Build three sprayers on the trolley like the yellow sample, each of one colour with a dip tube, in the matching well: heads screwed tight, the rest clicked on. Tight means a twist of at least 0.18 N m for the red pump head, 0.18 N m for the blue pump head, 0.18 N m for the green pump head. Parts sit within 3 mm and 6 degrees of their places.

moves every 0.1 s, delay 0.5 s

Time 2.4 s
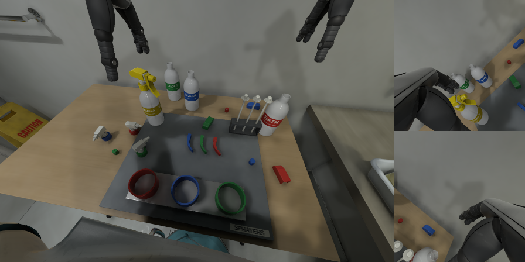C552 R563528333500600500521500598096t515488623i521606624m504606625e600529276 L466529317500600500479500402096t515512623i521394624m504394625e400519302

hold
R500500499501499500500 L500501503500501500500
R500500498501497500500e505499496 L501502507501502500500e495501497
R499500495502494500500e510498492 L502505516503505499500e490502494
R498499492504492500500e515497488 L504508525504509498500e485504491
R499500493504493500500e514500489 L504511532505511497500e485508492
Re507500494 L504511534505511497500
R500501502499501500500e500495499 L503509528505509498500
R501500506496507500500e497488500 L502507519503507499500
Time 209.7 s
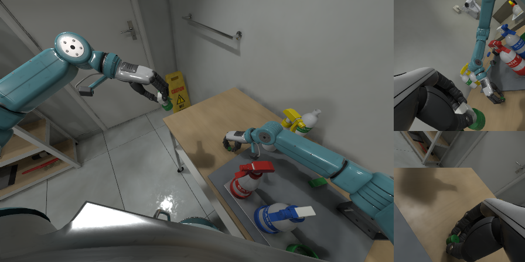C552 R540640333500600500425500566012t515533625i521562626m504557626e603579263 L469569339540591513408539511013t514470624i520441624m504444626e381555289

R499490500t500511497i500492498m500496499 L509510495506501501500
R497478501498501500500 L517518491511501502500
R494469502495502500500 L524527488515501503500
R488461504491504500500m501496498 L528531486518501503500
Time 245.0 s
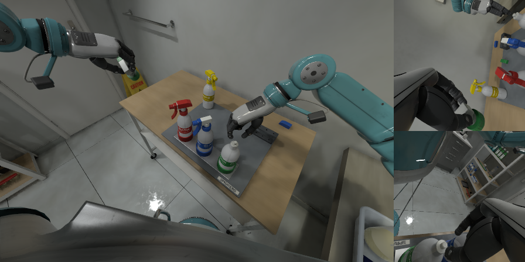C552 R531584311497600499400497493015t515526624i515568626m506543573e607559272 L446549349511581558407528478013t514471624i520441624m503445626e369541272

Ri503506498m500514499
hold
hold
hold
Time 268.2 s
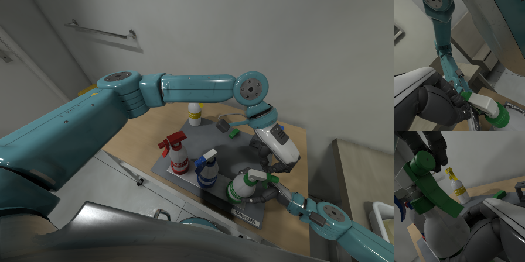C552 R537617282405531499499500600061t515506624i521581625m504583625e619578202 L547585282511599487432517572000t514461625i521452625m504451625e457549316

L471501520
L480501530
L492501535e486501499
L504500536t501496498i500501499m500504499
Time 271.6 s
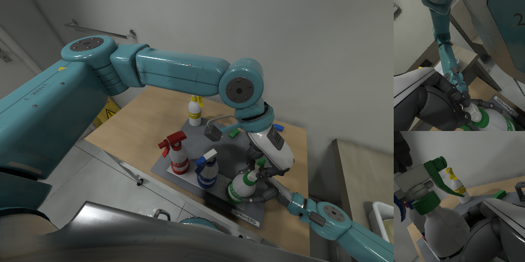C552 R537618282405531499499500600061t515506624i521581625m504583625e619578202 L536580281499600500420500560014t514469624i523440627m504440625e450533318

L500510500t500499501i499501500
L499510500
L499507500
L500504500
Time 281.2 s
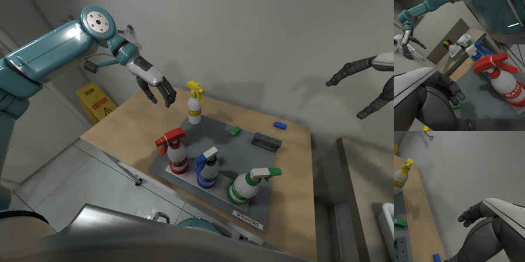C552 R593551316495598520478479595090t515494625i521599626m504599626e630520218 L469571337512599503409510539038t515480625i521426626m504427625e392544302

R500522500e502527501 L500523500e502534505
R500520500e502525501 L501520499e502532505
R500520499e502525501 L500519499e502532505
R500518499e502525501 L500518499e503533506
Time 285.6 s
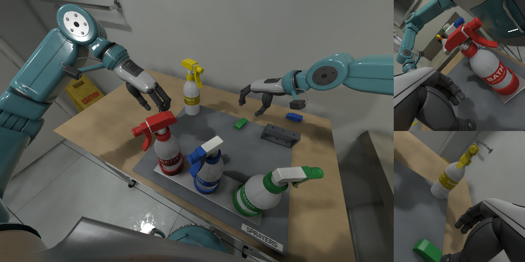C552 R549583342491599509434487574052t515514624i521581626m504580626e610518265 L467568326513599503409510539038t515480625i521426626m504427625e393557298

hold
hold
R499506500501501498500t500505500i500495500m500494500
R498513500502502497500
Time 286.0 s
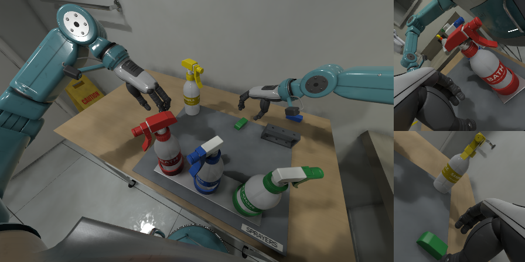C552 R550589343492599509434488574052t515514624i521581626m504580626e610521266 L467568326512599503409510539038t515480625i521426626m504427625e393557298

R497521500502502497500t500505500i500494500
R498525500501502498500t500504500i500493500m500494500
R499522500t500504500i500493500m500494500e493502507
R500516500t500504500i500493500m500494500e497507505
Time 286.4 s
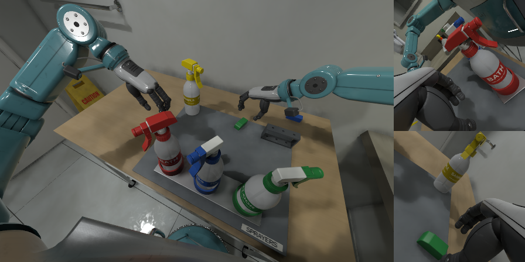C552 R550590343492599509434488574052t515514624i521581626m504580626e610521266 L467568326512599503409510539038t515480625i521426626m504427625e393557298

R500508500t500504500i500493500m500494500e500506502
R500503500t500505500i500493500m500494500e500503501
Rt500505500i500492500m500494500
Rt500505500i500492500m500494500
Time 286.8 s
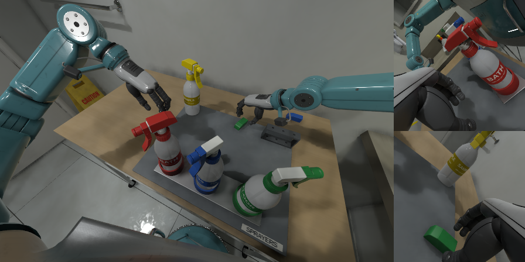C552 R549598343496599511436489576039t515519625i521573626m504573626e606519269 L467568326512599503409510539038t515480625i521426626m504427625e393557298

Rt500501500i500497500m500494500
Ri500498499m500497500
R500500500500500499500t501509498i500492497m500498498
Rt501516496i500489496m500497498
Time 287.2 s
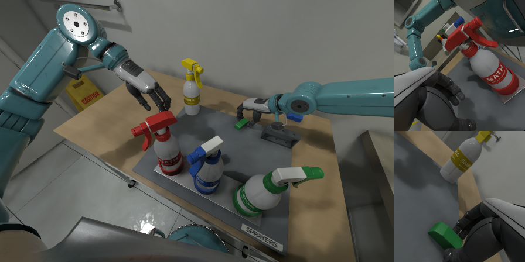C552 R549601343496599511436489576026t515524625i521564626m504565626e606521270 L467568326512599503409510539038t515480625i521426626m504427625e393557298

Rt502521494i499486495m500495497
hold
R501498500 L501499500499499500500t500505500i500495500m500495500
R500493500t502519495 L503497500498497499500t500507500i500493500m500493500
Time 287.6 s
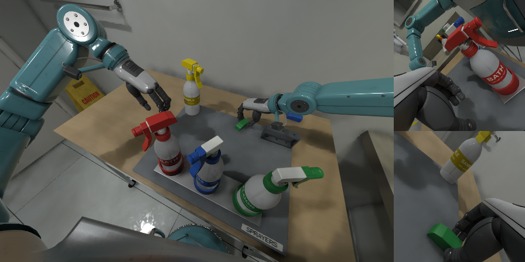C552 R549601343496599511436489576023t515524625i521561626m504561626e606521270 L467568326513599503409510539038t515480625i521426626m504427625e393557298

R499486500500501501500 L506493501496493498500
R498477499500502503500 L509488501493489496500
R497471496498505506500 L512485501491487495500
R495470493497508510500 L513484501490485494500
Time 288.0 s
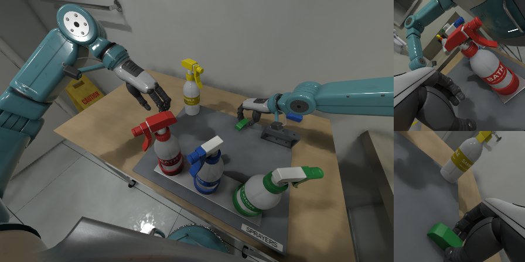C552 R549601343497599511436489576020t515526624i521560626m504561625e605521271 L467568326512599503409510539038t515480625i521426626m504427625e393557298

R492470492496511513500 L513484502490485494500
R492470491495512514500 L513484502490484494500
R492470491495512515500 L513483501490484494500
R492471490495512515500e507489486 L513483501490484494500
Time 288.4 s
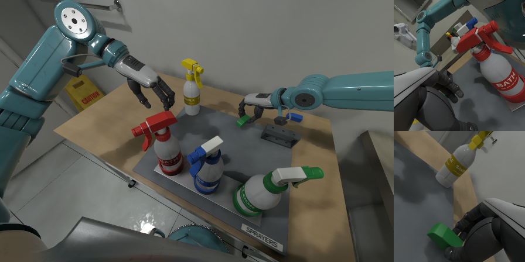C552 R548594343494599511437488577020t515526624i521560626m504561625e606519269 L470565326516599497405516527051t515486625i521420626m504420625e393557298

R491471490496512515500e505487486 L513483501490485494500
R490471490496512515500e507492486 L513484501489485494500
R491472490495512515500e510497485 L513484501489485494500
R492471490495512515500e509498486 L513484501490484494500
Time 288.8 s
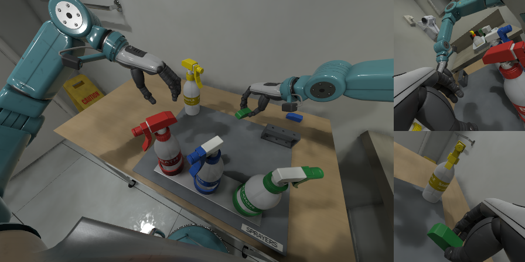C552 R545581339478597508453482587020t515526624i521560626m504561625e609513264 L476558326526596487404526503052t515486625i521420626m504420625e393556298

R491471490495512515500e508498487 L513484501490484494500
R491472490495512515500e508500488 L513484500490484494500
R491472490495512515500e508502489 L513484500490485494500
R491472489495512515500 L513484500490485494500
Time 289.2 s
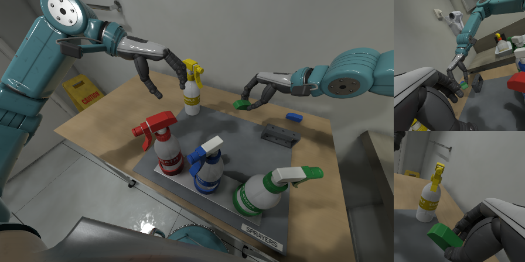C552 R540569335459591508473480594020t515526624i521560626m504561625e612508258 L482551326537591480408532477052t515486625i521420626m504420625e393555298

R490471489496513515500 L513484500489484494500
R490472490496513515500 L513484501489484494500
R491473490495512515500 L513484500490484494500
R491474490495511514500 L513484500490484494500
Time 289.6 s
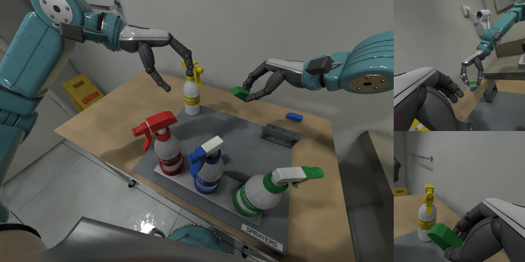C552 R536557331442581511494483598020t515526624i521560626m504561625e615508252 L488544326549584477419534452052t515486625i521420626m504420625e392553298

R492477491496509512500 L513484500490484494500
R494484494498507508500 L513484500489485494500
R497491497499504505500 L514484500489485494500
L514484500490484494500
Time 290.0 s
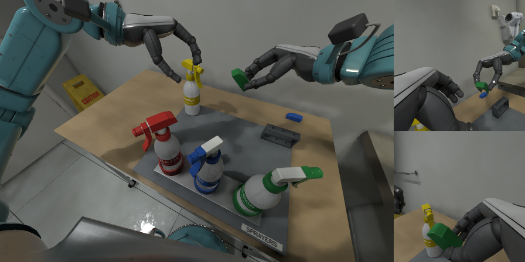C552 R532545327429567518515489598020t515526624i521560626m504561625e618509248 L494537326561576477435531431052t515486625i521420626m504420625e393551299

L514485499490484494500
L514487499490485494500
L516492499492488495500
L519500498495492497500
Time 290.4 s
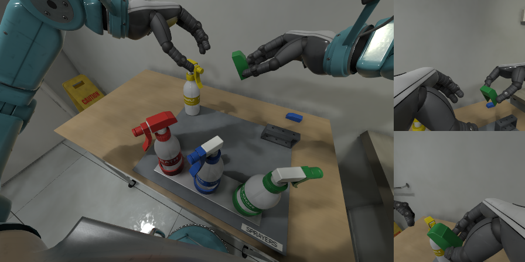C552 R529536324422557525528497596020t515526624i521560626m504561625e618508247 L499530327571567481454524414052t515486625i521420626m504420625e395547302

L518505498497495498500
L514506499
L508505499
hold
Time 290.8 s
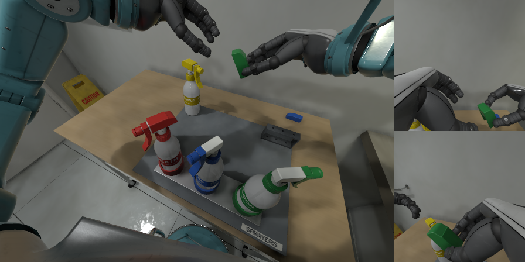C552 R528536324421556525529497596020t515526624i521560626m504561625e618508246 L506524326580559488476514404052t515486625i521420626m504420625e401543306

L501501500
hold
hold
Rt501520494 L504503499498498502500t500495500i500503500m500502500
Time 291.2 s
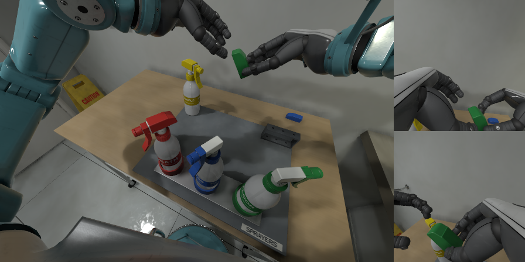C552 R528536324421556525529497596020t515526624i521560626m504561625e618508246 L512525326582557491482510402052t515486625i521420626m504420625e408543309

L509506498496496504500t500493500i500505500m500505500
L515510498496495505500i500505500
L519513498497496504500t500495500i500506500m500505500e520493507
L518513498498498502500t500496500i500506500m500505500e516499506
L513510498t500496500i500506500m500505500e511503504
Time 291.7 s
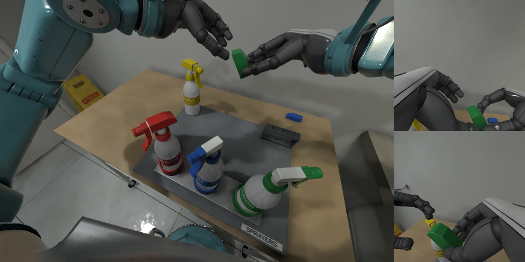C552 R528536324421556525529497596020t515526624i521560626m504561625e618508246 L513526326582557491482510402052t515486625i521420626m504420625e409543310

L507506499t500496500i500506500m500505500e506503502
Lt500496500i500506500m500505500
L500500500t500496500i500506500m500505500
Lt500495500i500506500m500505500
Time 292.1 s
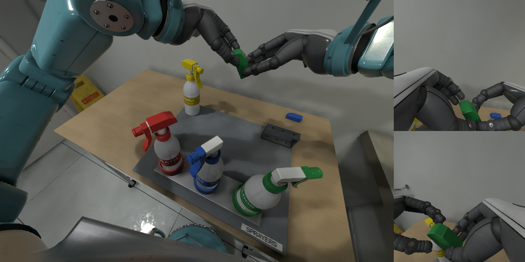C552 R528536324421556525529497596020t514526624i521560626m504561625e618508246 L519530325579561493487504401039t515479625i521426626m504426625e415541312

Lt500495500i500506500m500505500
Lt500500499i500502499m500505500
Rt503520494 Lt500496499i500504499m500501500
Lt500488497i500508497m500502499
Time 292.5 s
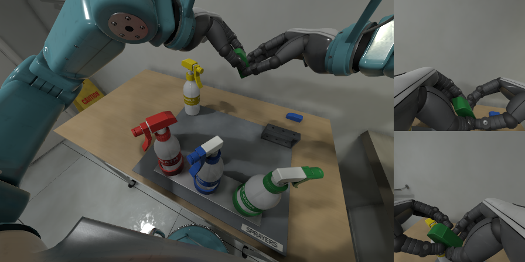C552 R528535324421556525529497596020t514526624i521560626m504561625e618508246 L522532324579561492488504401028t516475625i521433626m504432625e419541313

Lt501481495i500512496m500503498
Rt501510498i500493498m500497499 Lt501480494i499514496m500505498
R500500500499501500500t499500500i500499500m500499500
Rt500499500i500501500m500501500
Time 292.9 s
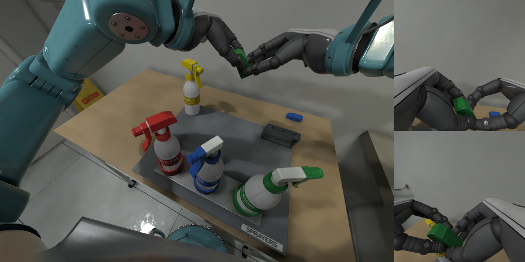C552 R528535324421556525528497596020t514526624i521560626m504561625e618508246 L522532325579561493488504401023t515474625i521436626m504436626e418541313

R500500500500500500500t500499500i500502500m500502500 Li500514495
R501499500t500499500i500502500m500503500 Lt502481494
R503498499t500498500i500503500m500503500
R508494498t501492500i500511500m500510500
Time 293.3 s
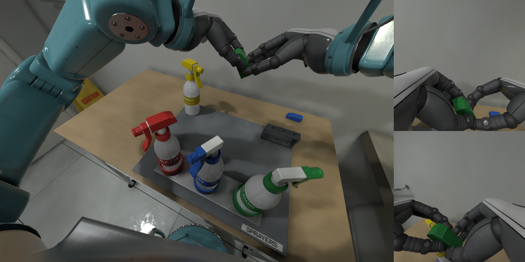C552 R528535324421556525529497596021t514525624i521561626m504561625e618508246 L522532325579561492488504401020t515472624i521437626m504436625e418541313

R516489495t501489500i500515500m500513500
R520486494t501493500
R518487494t501498500i500506499
R512491496
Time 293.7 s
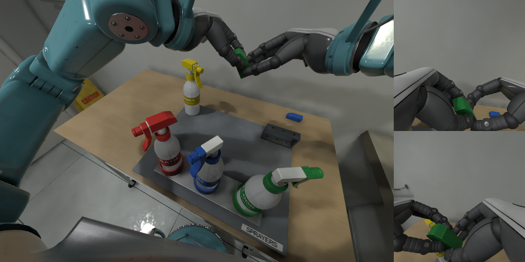C552 R529535324421557525529498596025t514523625i521563626m503564625e618508246 L522532325579561493488504401020t515472624i522437626m504436625e418541313

R506496498m501501500 Lt503481495m501506498
hold
hold
hold
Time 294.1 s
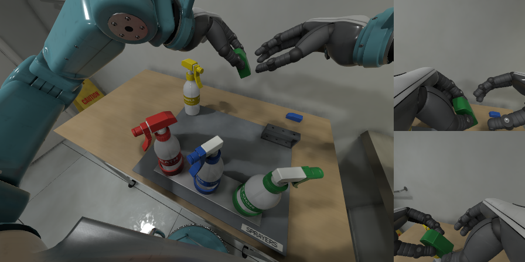C552 R535531322421556525529498596048t515514625i521577626m503576625e621507240 L522532325579561493488504401020t515472624i522438626m504436625e418541313

B499499500
B494496497
B485492491
B475486485
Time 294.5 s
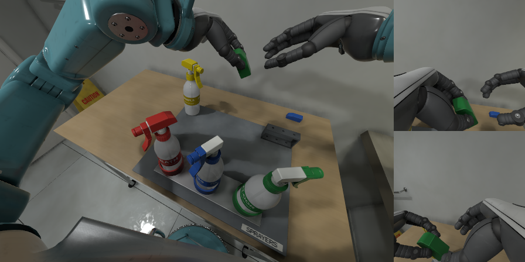C552 R537529321421557525529498596047t515515625i521577625m504578625e622508237 L522532325579561493488504401020t515472625i522438626m504436625e418541313

B465480480
B456476475
B450473471
Lt503480494 B446471468
